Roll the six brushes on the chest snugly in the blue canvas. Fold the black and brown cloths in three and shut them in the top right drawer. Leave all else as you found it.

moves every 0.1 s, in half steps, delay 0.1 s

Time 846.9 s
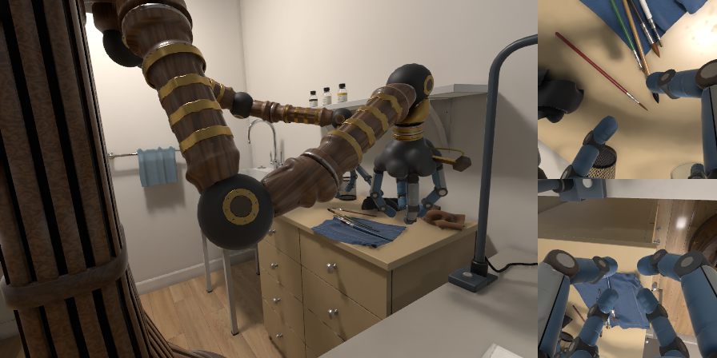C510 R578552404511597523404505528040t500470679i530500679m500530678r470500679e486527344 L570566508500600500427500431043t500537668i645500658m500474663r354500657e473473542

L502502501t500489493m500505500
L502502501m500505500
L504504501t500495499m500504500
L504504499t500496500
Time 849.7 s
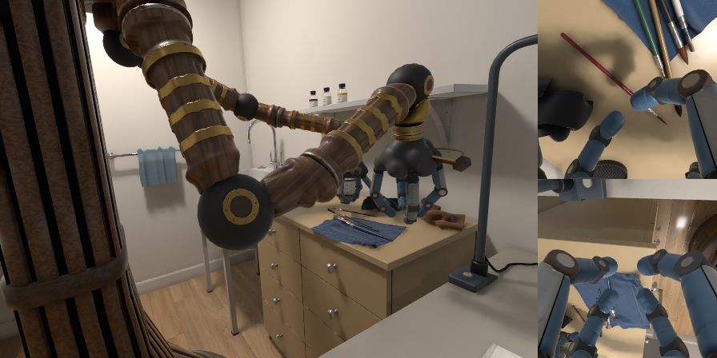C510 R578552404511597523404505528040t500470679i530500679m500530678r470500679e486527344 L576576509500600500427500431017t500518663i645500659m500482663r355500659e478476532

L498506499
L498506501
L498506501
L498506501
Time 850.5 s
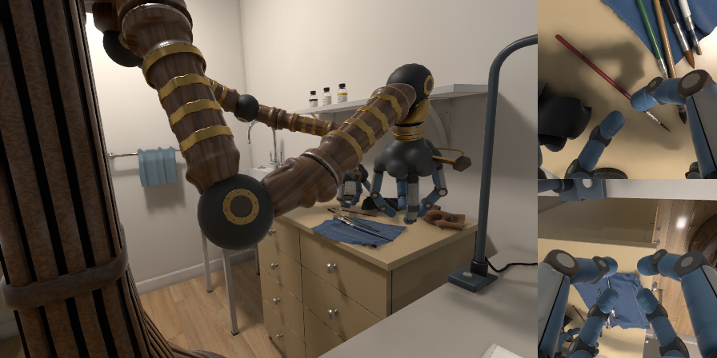C510 R578552404511597523404505528040t500470679i530500679m500530678r470500679e486527344 L576580509500600500427500431017t500518663i645500659m500482663r355500659e478477529

hold
hold
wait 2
L496502501
L496506501
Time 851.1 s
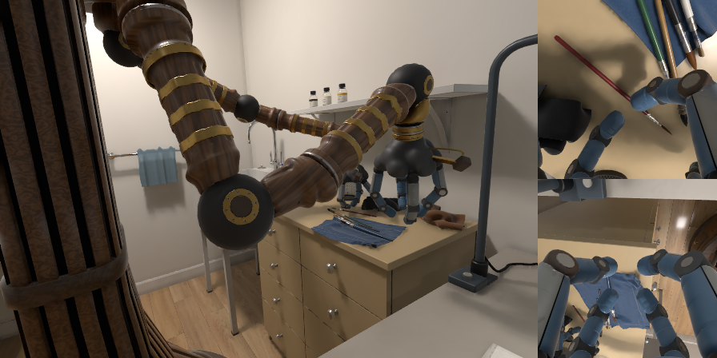C510 R578552404511597523404505528040t500470679i530500679m500530678r470500679e486527344 L576581509500600500427500431017t500518663i645500659m500482663r355500659e478477529

L496510501e513496485
L496512501e513496483
L498512501e508504481
L496512499500500500500
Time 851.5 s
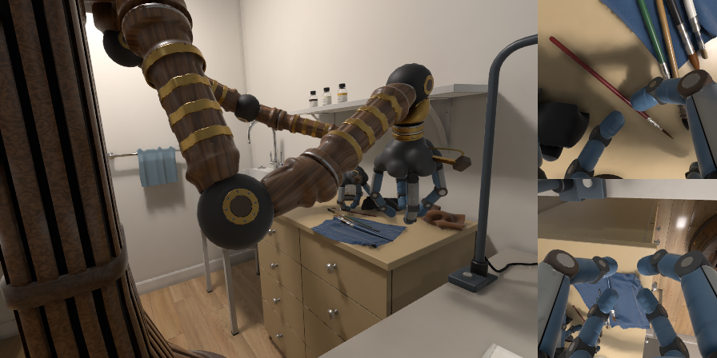C510 R578552404511597523404505528040t500470679i530500679m500530678r470500679e486527344 L576584509500600500427500431017t500518663i645500659m500482663r355500659e479477527

L496510501
L498508501
hold
hold
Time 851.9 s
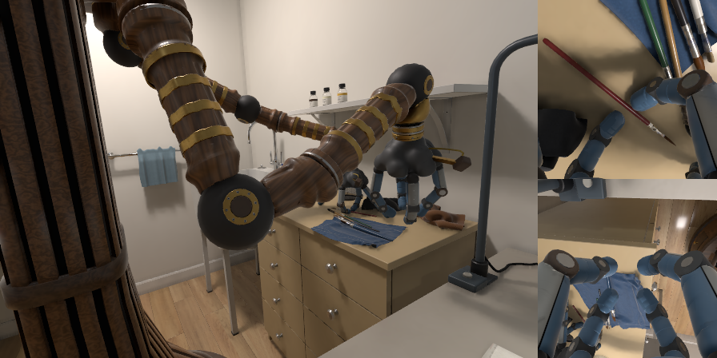C510 R578552404511597523404505528040t500470679i530500679m500530678r470500679e486527344 L576586509500600500427500431017t500518662i645500659m500482663r355500659e479478525

hold
Lt500495500m500505500
L496500501
hold
Lt500496500m500504500
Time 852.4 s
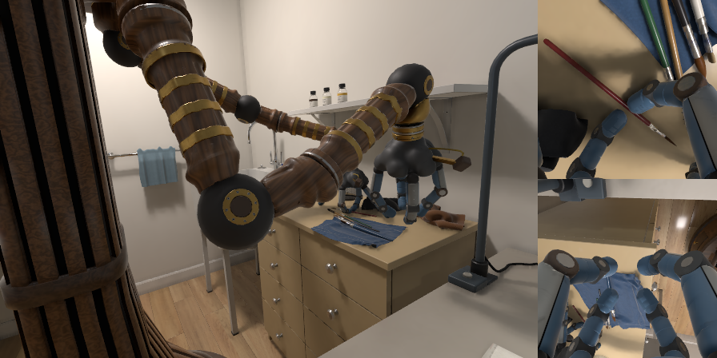C510 R578552404511597523404505528040t500470679i530500679m500530678r470500679e486527344 L576586509500600500427500431007t500513662i645500659m500487662r355500659e479478525

Lt500496501m500504501
Lt500496501m500504501
Lt500496501m500504501
Lt500499499m500502498r499500499
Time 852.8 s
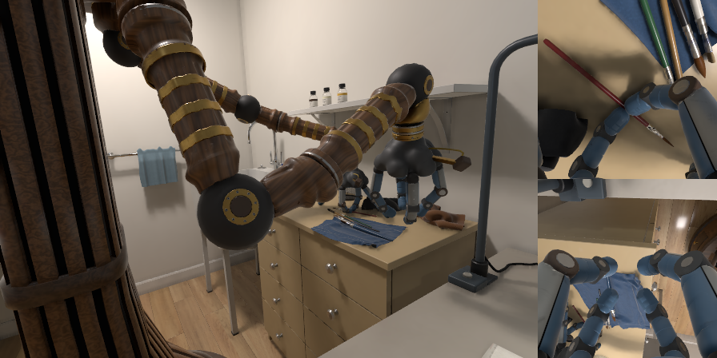C510 R578552404511597523404505528040t500470679i530500679m500530678r470500679e486527344 L576586509500600500427500431000t500509664i645500659m500490664r355500659e479478526

Lt500498497i496500503m500504496r503500503
Li493500506m500505495r507500506
L496496501t500496498i492500507m500506497r508500507
L496488501i494500504r508500506
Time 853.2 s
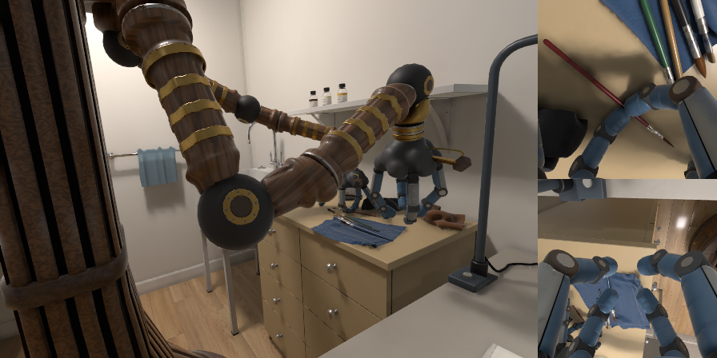C510 R578552404511597523404505528040t500470679i530500679m500530678r470500679e486527344 L576585509500600500427500431000t500509663i638500665m500490663r362500665e479478526

L496482501
L496480501i496500503m500505496r505500503
L498480501i492500505r506500504
L498478499r506500504
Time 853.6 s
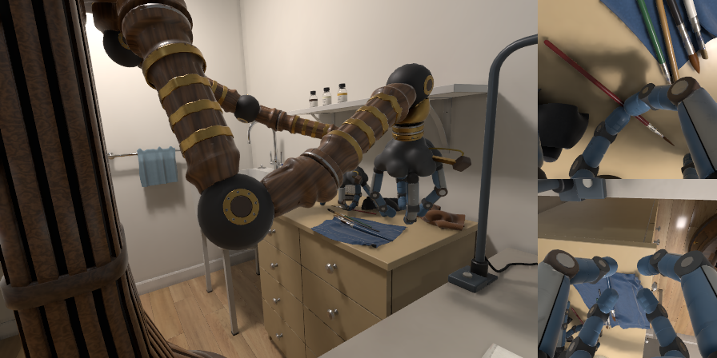C510 R578552404511597523404505528040t500470679i530500679m500530678r470500679e486527344 L576582509500600500427500431000t500509663i630500670m500490663r370500670e479477528

L496482499i496500502r506500504
Lt500497497i496500502
Li496500502
L498498501
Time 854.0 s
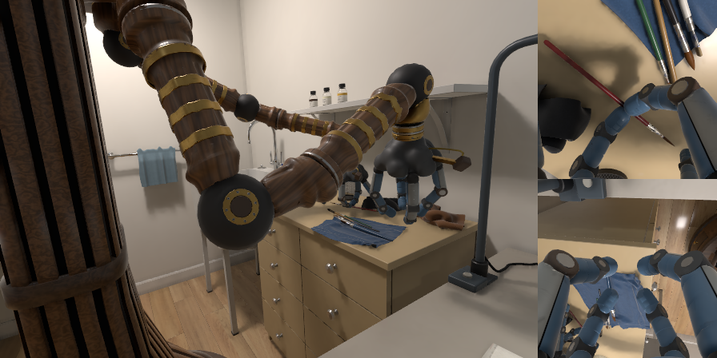C510 R578552404511597523404505528040t500470679i530500679m500530678r470500679e486527344 L576580509500600500427500431000t500509663i624500673m500490663r374500673e478477529

Li496500502
L497494497
L494488492
L494480486
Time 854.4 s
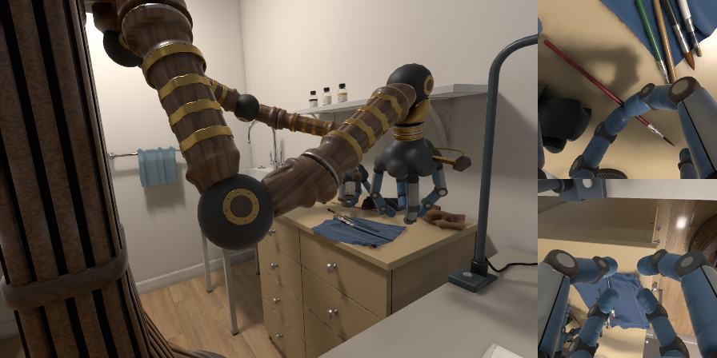C510 R578552404511597523404505528040t500470679i530500679m500530678r470500679e486527344 L576579508500600500427500431000t500509663i621500674m500490663r374500673e478476530

L494474479
L491474472500502500500
L489482466500506500500e508492494
L490490457500510500500e510494488
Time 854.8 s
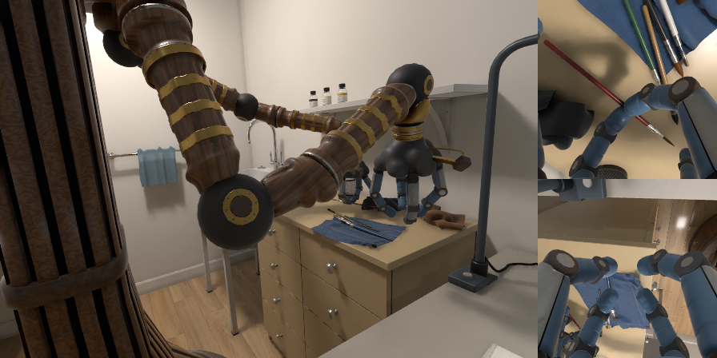C510 R578552404511597523404505528040t500470679i530500679m500530678r470500679e486527344 L575575502500600501426501433000t500509663i621500674m500490663r374500673e478475531

L489492451500514500500e511498484
L488494449499514502500
L488494449499516502500
L487496446498516499500
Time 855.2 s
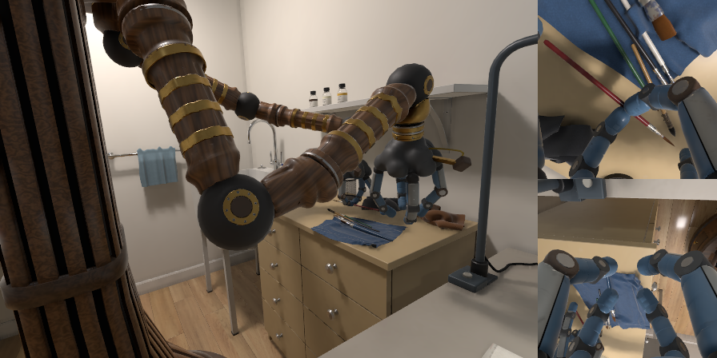C510 R578552404511597523404505528040t500470679i530500679m500530678r470500679e486527344 L573574491500600501419500441000t500509663i621500674m500490663r374500673e480475529

L487496446498516499500
L486498448500514500500
L486498448500514500500
L486502448500510500500e511498476
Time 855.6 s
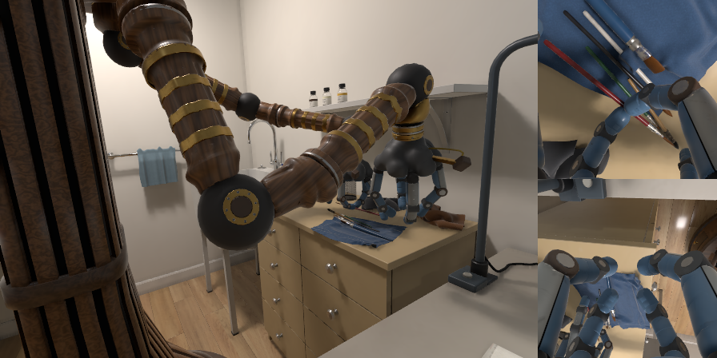C510 R578552404511597523404505528040t500470679i530500679m500530678r470500679e486527344 L571573479500600500413500451000t500509663i621500674m500490663r374500673e481476525

L484508447
L486512456
L491516468
L497516482
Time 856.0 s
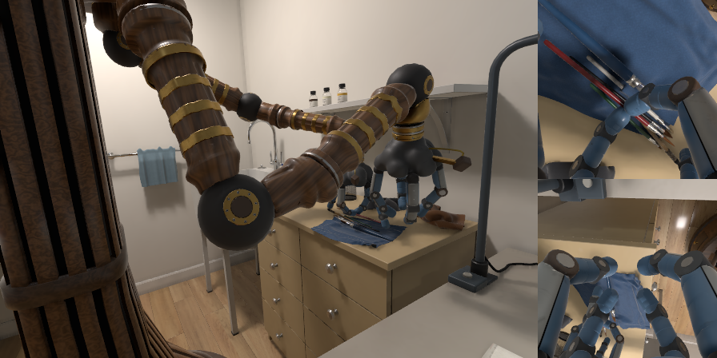C510 R578552404511597523404505528040t500470679i530500679m500530678r470500679e486527344 L569576469500600501412500452000t500509663i621500674m500490663r374500673e482477521

L498518491
L497512495
L497504497
hold
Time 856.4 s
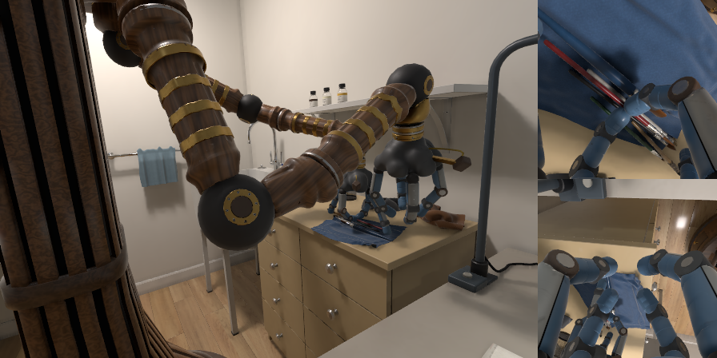C510 R578552404511597523404505528040t500470679i530500679m500530678r470500679e486527344 L569579468500600501412500452000t500509663i621500674m500490663r374500673e482479518

L498498501
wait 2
L498500501
L496502501
hold
L496500499
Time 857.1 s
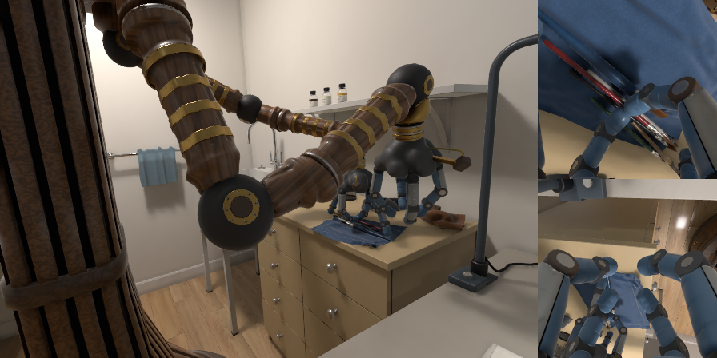C510 R578552404511597523404505528040t500470679i530500679m500530678r470500679e486527344 L569580468500600501412500452000t500509663i621500674m500490663r374500673e482479518

hold
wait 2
Lt500498499m500503499
Lt500499500m500501500
Lt500501500m500499500
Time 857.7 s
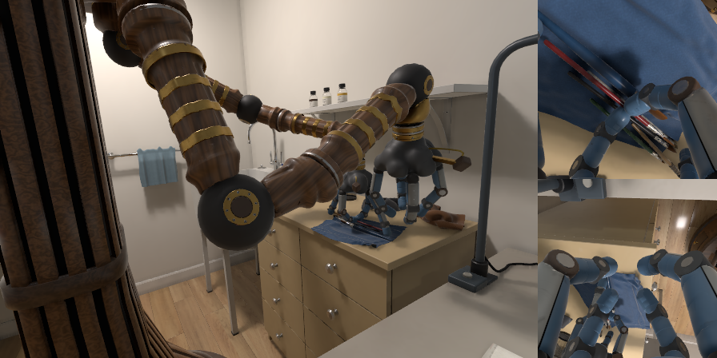C510 R578552404511597523404505528040t500470679i530500679m500530678r470500679e486527344 L569580467500600501412500452000t500509663i621500674m500490663r374500673e482479518

Lt500502500m500498500
Lt500503500m500497500
Lt500508500i511500494m500493500r491500494
Lt500508500i516500490m500492500r487500491
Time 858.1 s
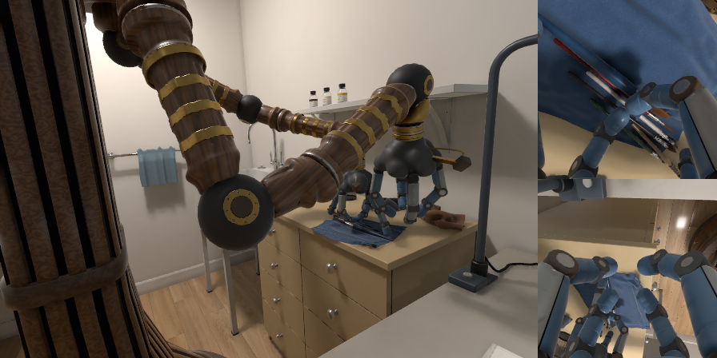C510 R578552404511597523404505528040t500470679i530500679m500530678r470500679e486527344 L569580467500600501412500452004t500512663i621500674m500488663r374500673e482479518

Li516500489m500494500r487500491
Li514500489r488500491
Li510500492r492500493
Li507500495
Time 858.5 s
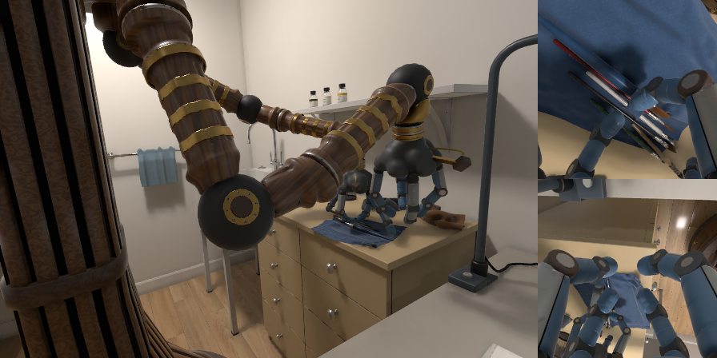C510 R578552404511597523404505528040t500470679i530500679m500530678r470500679e486527344 L569580467500600501412500452018t500519663i640500662m500482663r358500661e482479518

Lr496500496
Li501500499
hold
hold
L496488501t500502500m500498500
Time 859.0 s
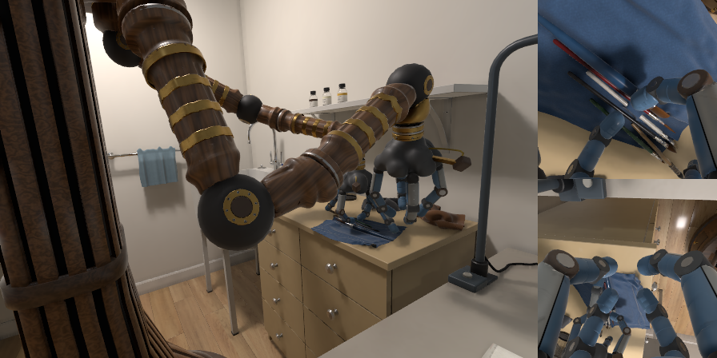C510 R578552404511597523404505528040t500470679i530500679m500530678r470500679e486527344 L569580467500600501412500452018t500519663i645500658m500481663r358500661e482479518

L495478503
L496472507
L494474513
L492476529e497486524
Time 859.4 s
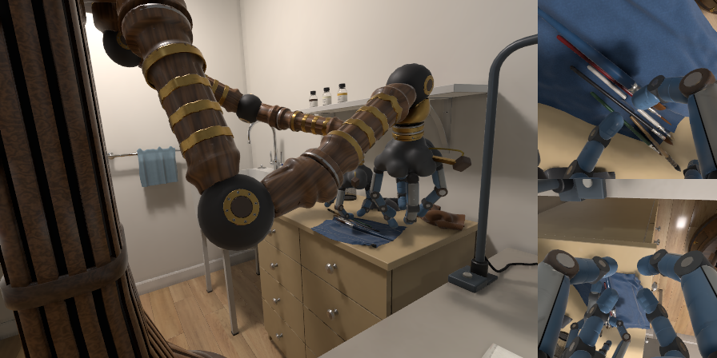C510 R578552404511597523404505528040t500470679i530500679m500530678r470500679e486527344 L568575469500600501412500452022t500521663i646500658m500480663r358500661e482478522

L488480547e489488536
L486486556e483496537
L485496558500498500500e482500534
L487498557500496500500
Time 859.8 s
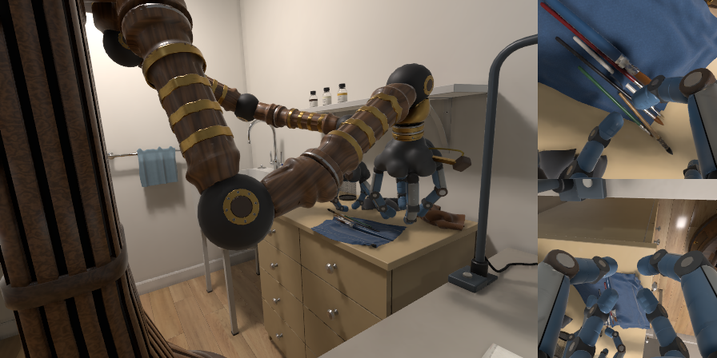C510 R578552404511597523404505528040t500470679i530500679m500530678r470500679e486527344 L566573480501600501412501452022t500521663i646500658m500480663r358500661e478476531

L487500557500494500500
L488500557499494502500
L489502557499494502500
L489502557500492500500e485498523
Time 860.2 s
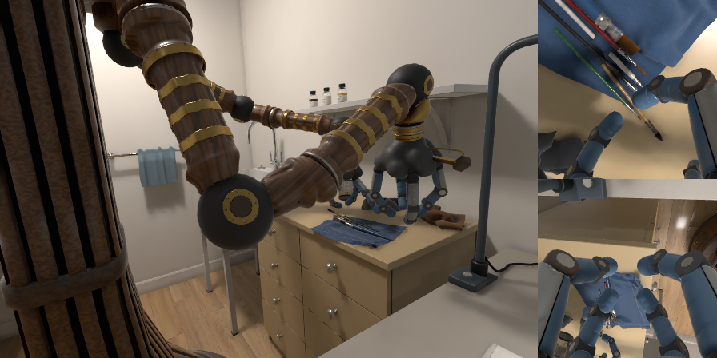C510 R578552404511597523404505528040t500470679i530500679m500530678r470500679e486527344 L564573494500600500415500447022t500521663i646500658m500480663r358500661e473477538

L489502553500494500500e485496523
L487504550500496500500e486500521
L486510546500496500500
L487516536
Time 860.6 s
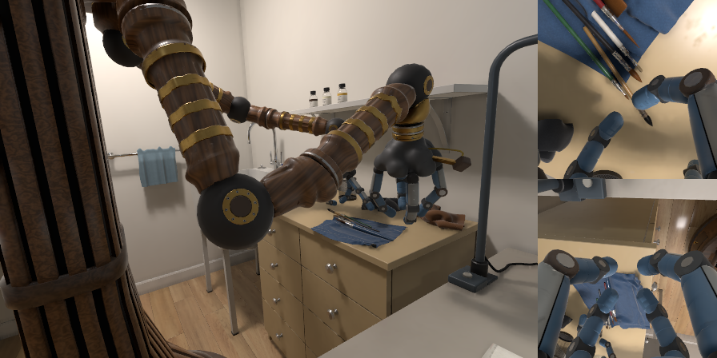C510 R578552404511597523404505528040t500470679i530500679m500530678r470500679e486527344 L562575503500600500417500445022t500521663i646500658m500480663r358500661e468477544

L489520530
L491520522
L493516517
hold
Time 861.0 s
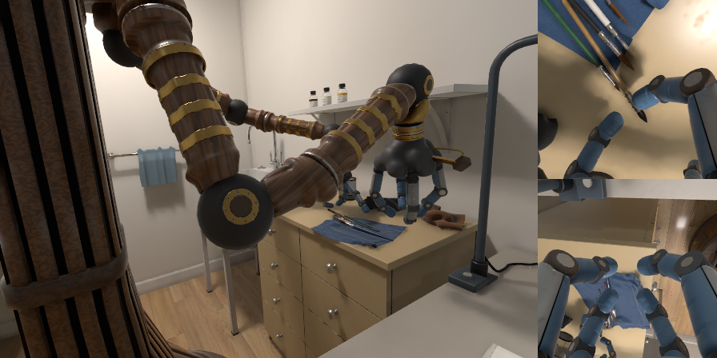C510 R578552404511597523404505528040t500470679i530500679m500530678r470500679e486527344 L560580509500600500417500444022t500521663i646500658m500480663r358500661e466480545

hold
hold
L498504499
L499508498
L499512496
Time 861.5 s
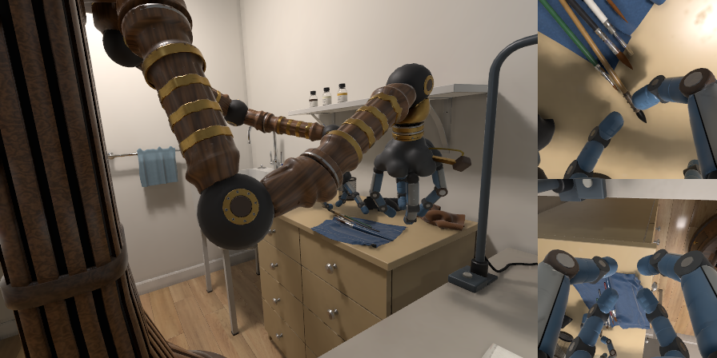C510 R578552404511597523404505528040t500470679i530500679m500530678r470500679e486527344 L560580509500600500417500444022t500521663i646500658m500480663r358500661e466480544

L499514496
L499516496
L499516498
L498514499
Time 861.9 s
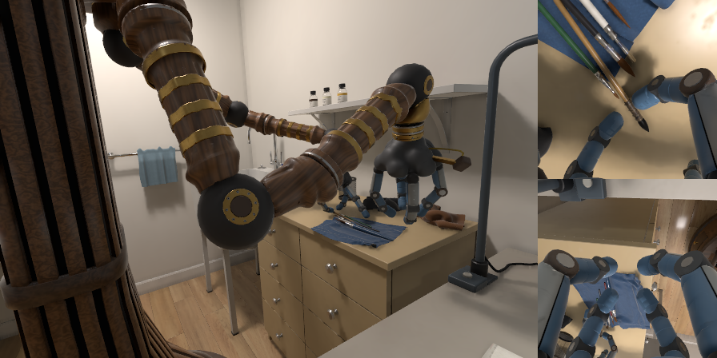C510 R578552404511597523404505528040t500470679i530500679m500530678r470500679e486527344 L561584508500600500417500444022t500521663i646500658m500480663r358500661e467482542

L498510501
L496504501
hold
hold
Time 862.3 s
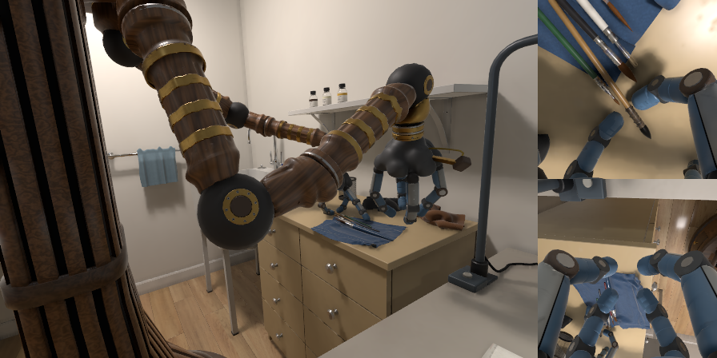C510 R578552404511597523404505528040t500470679i530500679m500530678r470500679e486527344 L561586508500600500417500444021t500520663i646500658m500480663r358500661e467483541

Lt500498500m500502500
Lt500495500m500505500
hold
Lt500495500m500505500
Lt500496500m500504500
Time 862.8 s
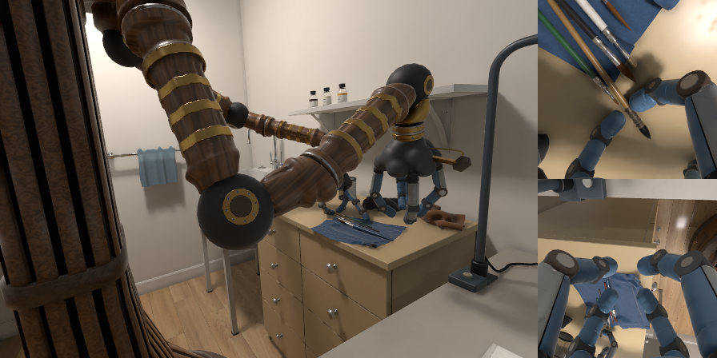C510 R578552404511597523404505528040t500470679i530500679m500530678r470500679e486527344 L560586508500600500417500444012t500516662i646500658m500484662r358500661e467483541

Lt500496501m500504501
Lt500496501m500504501
Lt500500499m500501499r496500497
Lt500499497i495500505m500504496r499500499
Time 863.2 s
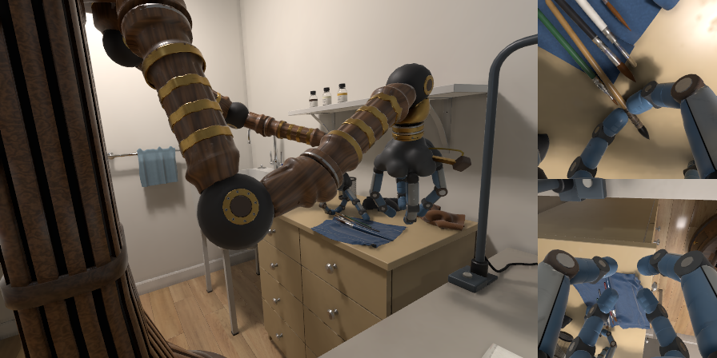C510 R578552404511597523404505528040t500470679i530500679m500530678r470500679e486527344 L560586508500600500417500444005t500512663i646500658m500487664r358500661e467482541

Li492500506r504500503
Lt500497498m500505497r508500506
L498490501i491500507r508500506e506490500
L498484501i494500505r508500506
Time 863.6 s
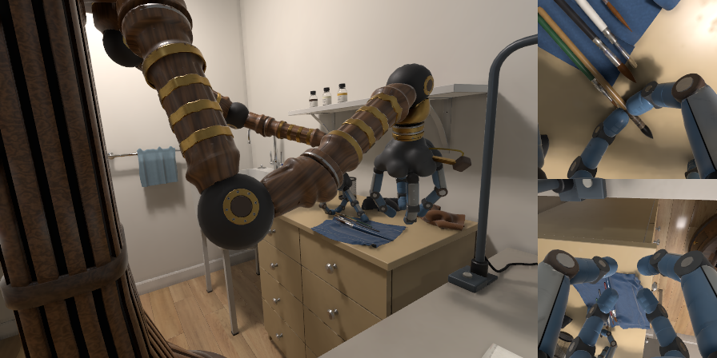C510 R578552404511597523404505528040t500470679i530500679m500530678r470500679e486527344 L560586507500600500417500444003t500512661i638500664m500489661r361500663e467482542

L498482501i496500503r508500506
L498480501r508500505
L498478501r507500504
L498480499i499500500
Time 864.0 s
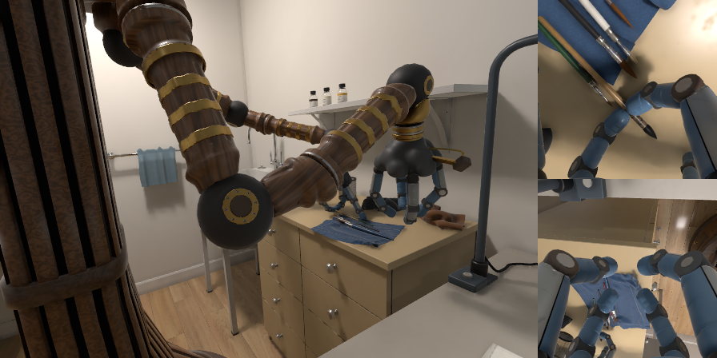C510 R578552404511597523404505528040t500470679i530500679m500530678r470500679e486527344 L560582508500600500417500444002t500511662i632500669m500489661r371500671e466480543

L498488499i498500501r505500503
Li497500502r505500503
Li495500503
hold
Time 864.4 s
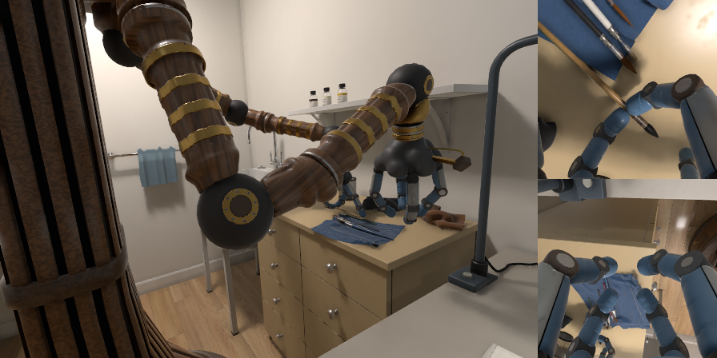C510 R578552404511597523404505528040t500470679i530500679m500530678r470500679e486527344 L561580508500600500417500444002t500511662i629500671m500489661r378500674e467480544

hold
L497488497i497500501
L498478493
L499472489i497500501
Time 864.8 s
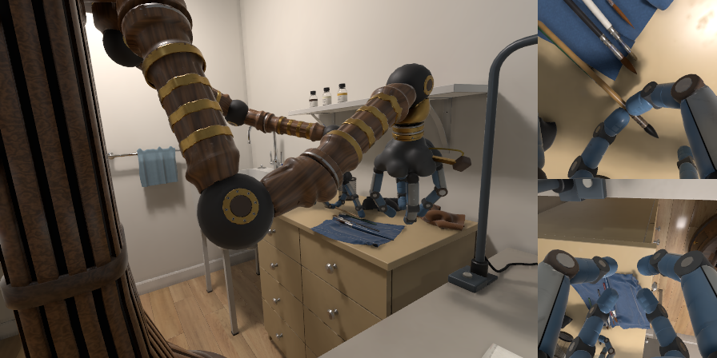C510 R578552404511597523404505528040t500470679i530500679m500530678r470500679e486527344 L561578507500600500417500444002t500511662i624500673m500489661r378500675e467479544

L499470483i497500501
L501476475500502500500
L501486467500504500500e519490485
L502494457500506500500e523492478
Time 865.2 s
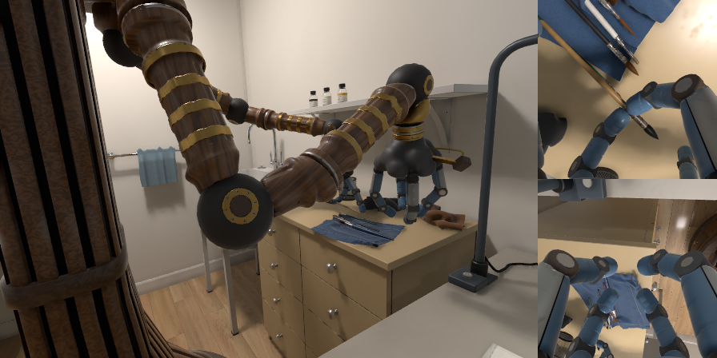C510 R578552404511597523404505528040t500470679i530500679m500530678r470500679e486527344 L561574502500600500416500445002t500511662i621500674m500489661r378500675e469477543

L504494451500506500500
L503496447500506500500
L504496445500506500500
L504498445500506500500
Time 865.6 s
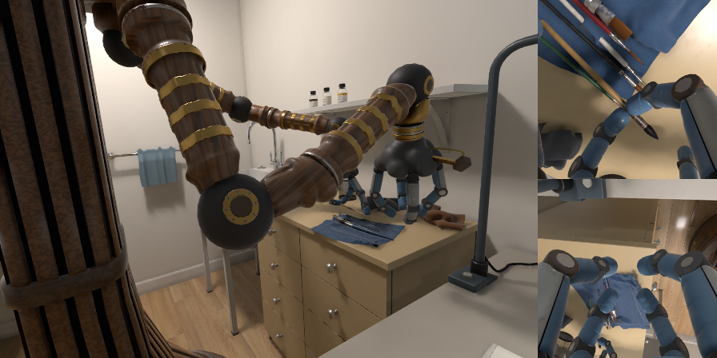C510 R578552404511597523404505528040t500470679i530500679m500530678r470500679e486527344 L563573492500600501414500449002t500511662i621500674m500489661r378500675e473477537

L503498447500506500500e523498465
L501504446e520498466
L500510450e516504465
L501516463e514506467
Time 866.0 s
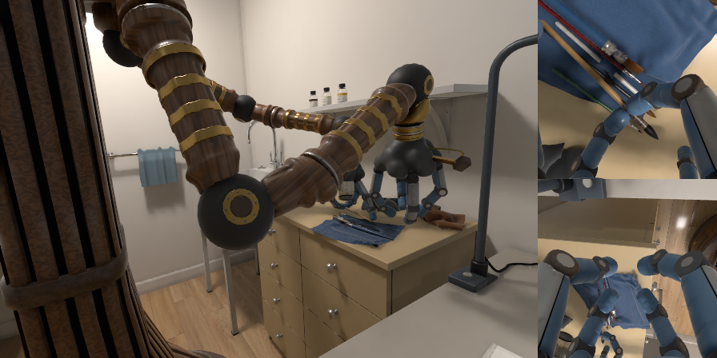C510 R578552404511597523404505528040t500470679i530500679m500530678r470500679e486527344 L564574478500600501412500452002t500511662i621500674m500489661r378500675e477477530

L500518477
L501520490499500498500
L499518496
L498508499
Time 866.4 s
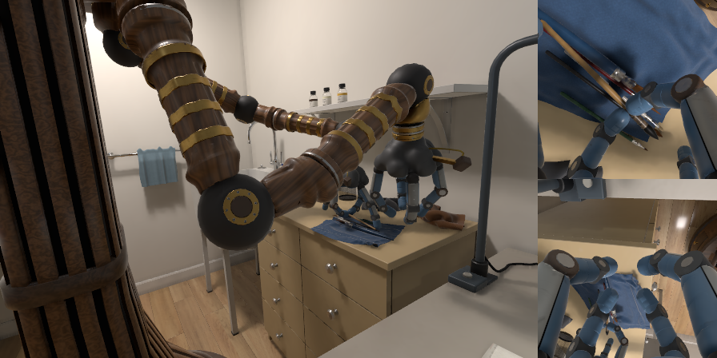C510 R578552404511597523404505528040t500470679i530500679m500530678r470500679e486527344 L565578475500600500412500452002t500511662i621500674m500489661r378500675e478479527

L498502501
hold
hold
L496498501500498500500
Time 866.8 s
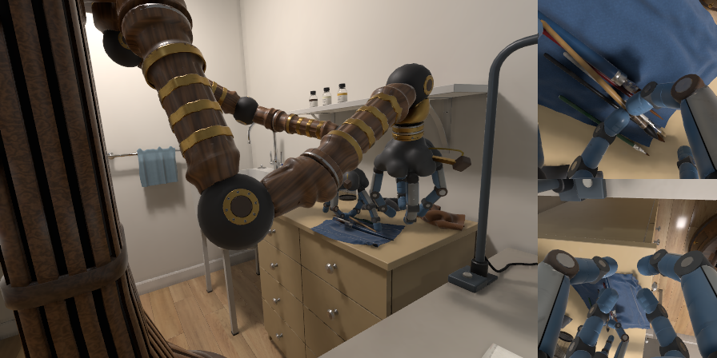C510 R578552404511597523404505528040t500470679i530500679m500530678r470500679e486527344 L565579475500600500412500452002t500511662i621500674m500489661r378500675e478479527

L496500501500494500500
L498502499500492500500
L498502499500492500500
L496500501500492500500
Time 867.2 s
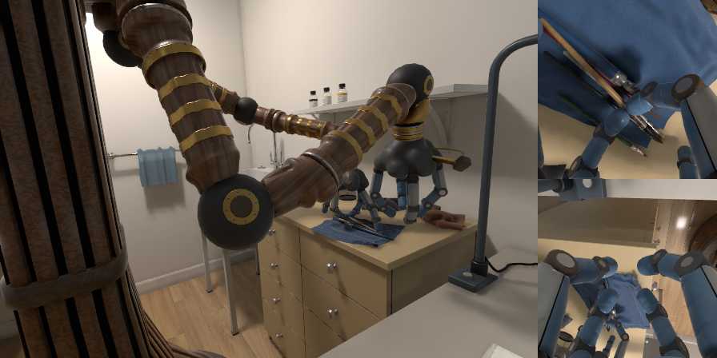C510 R578552404511597523404505528040t500470679i530500679m500530678r470500679e486527344 L565580475500600500415500447002t500511662i621500674m500489661r378500675e478480526

L496500501500494500500
hold
hold
hold
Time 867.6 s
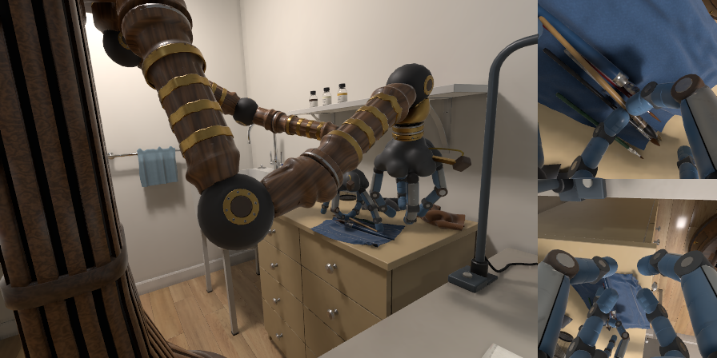C510 R578552404511597523404505528040t500470679i530500679m500530678r470500679e486527344 L564580475500600500416500445003t500511662i621500674m500489661r378500675e478480526

Lt500498499m500502498
Lt500499500m500501500
Lt500501500m500499500
Lt500502500m500498500
Lt500503500m500497500
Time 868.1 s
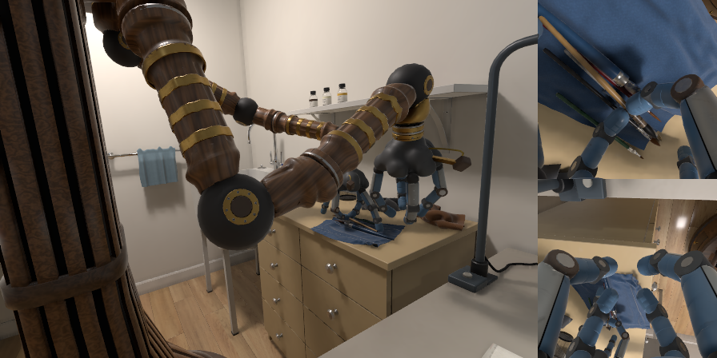C510 R578552404511597523404505528040t500470679i530500679m500530678r470500679e486527344 L564580475500600500416500445004t500512662i621500674m500489662r378500675e478480526

Lt500504500i503500498m500496500r497500498
Lt500506501i513500493m500494501r487500492
Li518500489m500494501r484500490
Li517500489r484500489
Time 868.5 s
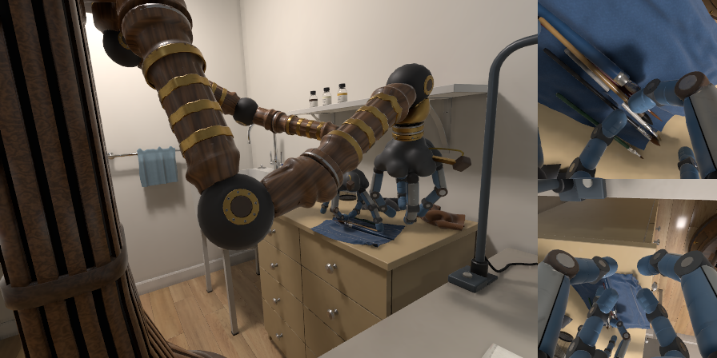C510 R578552404511597523404505528040t500470679i530500679m500530678r470500679e486527344 L564580475500600500416500445016t500518663i632500668m500483662r368500668e478480526

Li512500491r488500491
Li508500494r492500493
Lr495500495
Li502500498
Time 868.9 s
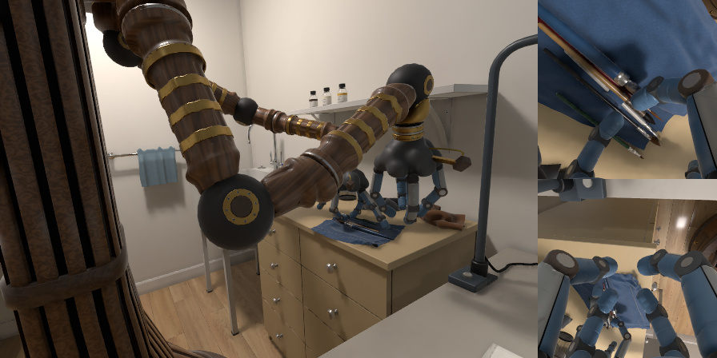C510 R578552404511597523404505528040t500470679i530500679m500530678r470500679e486527344 L564580475500600500416500445019t500519663i645500658m500481663r358500661e478480526

Li501500499r497500497
Lr497500498
L498494501t500499500m500501500r494500495
L498484501t500497498i498500502m500504498r496500496
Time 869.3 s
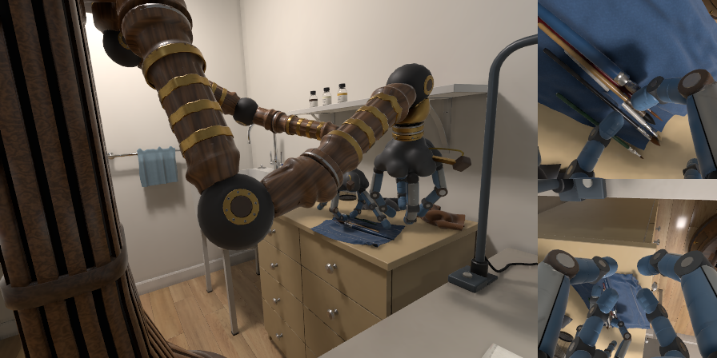C510 R578552404511597523404505528040t500470679i530500679m500530678r470500679e486527344 L564579475500600500416500445018t500519663i646500657m500481663r356500660e478480526

L496474505t500499500i499500500m500501500r497500497
L500470513
L506472523i501500499
L515482536i503500497
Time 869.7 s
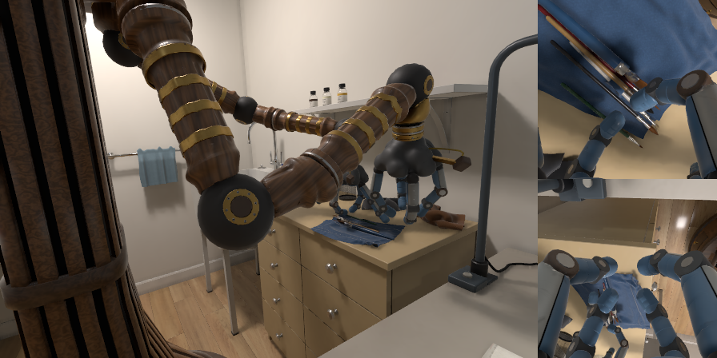C510 R578552404511597523404505528040t500470679i530500679m500530678r470500679e486527344 L566574478500600500416500445016t500518663i642500661m500482662r355500658e477478529

L522492546i503500497e508484500
L523498549500498500500i505500496e509486496
L522504546e509492492
L517512541i505500496
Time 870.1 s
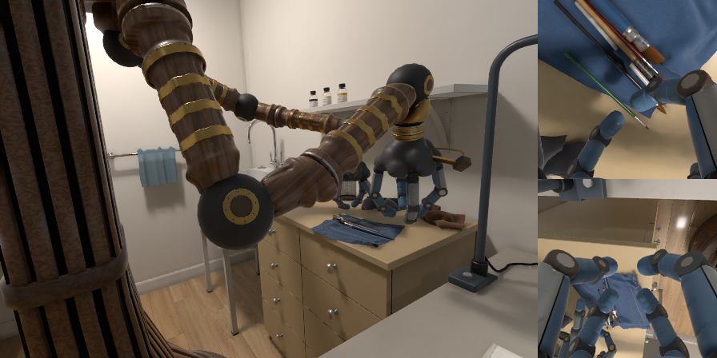C510 R578552404511597523404505528040t500470679i530500679m500530678r470500679e486527344 L570574487500600500417500445016t500518663i643500660m500482662r355500658e479476529

L513514533i504500497
L508518521i501500498
L503518511
Li501500499
